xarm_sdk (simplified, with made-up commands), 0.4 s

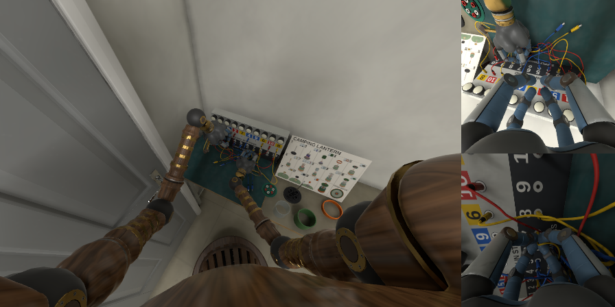R 701 -275 64, 80 -59 -13, 34 62 -70, 0, tips 0 -11 173, 10 0 172, 0 9 172, -9 0 172. L 688 -86 254, 22 -45 -87, -16 86 -48, 20, tips 0 20 179, 19 0 179, 0 -19 179, -20 0 179. Base. Head -10 54. Camera 104 -11 945, 57 -11 -81, -18 -98 0
right.set_servo_cartesian([701.2, -275.2, 64.3, -100.7, 44.4, -133.8])
right.set_gripper_position(0)
right.move_thumb(0.0, -10.6, 173.0)
right.move_index(10.2, -0.2, 172.4)
right.move_middle(0.2, 8.7, 171.8)
right.move_ring(-9.1, 0.3, 172.3)
left.set_servo_cartesian([688.0, -86.3, 254.0, -150.8, 6.6, -166.0])
left.set_gripper_position(86)
left.move_thumb(0.0, 19.8, 178.7)
left.move_index(19.2, 0.4, 179.3)
left.move_middle(-0.2, -19.5, 178.8)
left.move_ring(-19.9, 0.2, 179.0)
base.move(0.0, 0.0, 0.0)
head.move(-10.5, 54.3)

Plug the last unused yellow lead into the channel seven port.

right.set_servo_cartesian([706.3, -279.4, 65.2, -100.4, 44.6, -133.8])
right.move_thumb(0.0, 11.0, 157.1)
right.move_index(-22.2, 0.3, 145.8)
right.move_middle(0.1, -21.7, 146.2)
right.move_ring(23.7, 0.0, 144.4)
left.set_servo_cartesian([689.0, -86.9, 253.3, -150.9, 6.6, -166.1])
left.set_gripper_position(85)
left.move_thumb(0.0, 20.4, 178.8)
left.move_index(19.1, 0.5, 179.4)
left.move_middle(-0.2, -20.1, 178.8)
left.move_ring(-19.8, 0.2, 179.0)
base.move(0.3, -0.1, 0.0)
head.move(-10.4, 54.2)
